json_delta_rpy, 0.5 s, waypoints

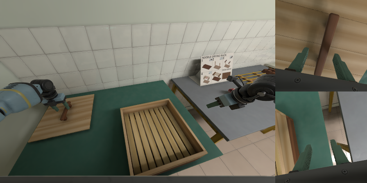R 467 -410 1020, 40 10 -91, 27 -96 1, 45. L 550 533 878, 0 0 -100, 25 -97 0, 59. Base. Head 0 42. Camera 148 0 1404, 74 0 -67, 0 -100 0

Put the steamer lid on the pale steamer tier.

{"right": {"position": {"x": 0.0, "y": 0.9, "z": -0.1}, "rotation": {"roll": -0.1, "pitch": 0.1, "yaw": -0.2}}, "left": {"position": {"x": 2.3, "y": -1.1, "z": -35.8}, "rotation": {"roll": 0.3, "pitch": -0.4, "yaw": -0.7}}, "base": {"forward": 0.2, "left": -0.3, "turn_left": 0.0}}
